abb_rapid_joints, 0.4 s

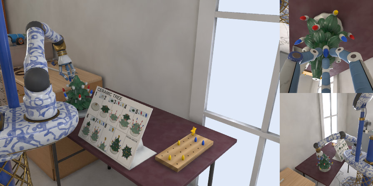R joints -86 53 -25 67 5 77 48, 270 488 969, 16 -30 -94, 94 33 6, 18, tips 0 -18 146, 14 8 146, -15 7 146. Torso joints 572. Base. Camera 35 -1186 1514, 38 85 -37, 92 -40 1
MoveAbsJ [-86.4,52.6,-24.9,66.5,4.7,76.8,48.2], vmax, fine, tool0;
g_MoveTo 17.9;
Set_thumb [0.0,-18.2,146.3];
Set_index [13.8,8.1,146.4];
Set_middle [-15.0,7.3,146.5];
Set_torso [572.0];
Set_base [0.0,0.0,0.0];

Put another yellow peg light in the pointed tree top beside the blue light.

MoveAbsJ [-86.4,51.7,-24.9,63.4,4.3,80.8,48.3], vmax, fine, tool0;
g_MoveTo 29.3;
Set_thumb [0.0,-22.3,146.2];
Set_index [18.9,10.8,146.5];
Set_middle [-19.9,10.4,146.6];
Set_base [0.0,0.1,0.0];
